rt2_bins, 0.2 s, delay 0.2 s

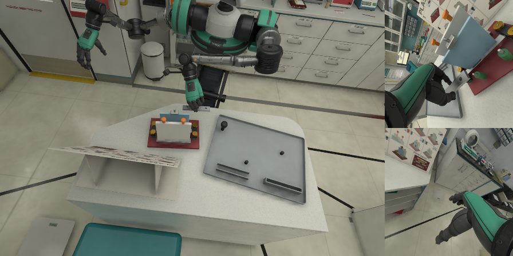R 399 -522 222, -1 0 -100, 98 -20 -1, 96, tips 15 -12 123, 21 106 124, 4 106 125, -13 107 122, -28 104 102. L 456 -6 142, -8 37 -93, -97 -26 -2, 11, tips 14 -27 124, 16 -61 126, 7 -45 63, -10 -43 56, -22 -42 51. Base. Camera 1054 84 868, -55 -9 -83, -27 96 8

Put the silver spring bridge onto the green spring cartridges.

0 128 128 128 128 128 128 0 128 128 128 128 128 128 128 128 128 128 128 128 128 128 128 142 104 120 127 126 129 255 128 128 128 128 128 128 128 128 128 128 128 128 128 128 128 128 128 128
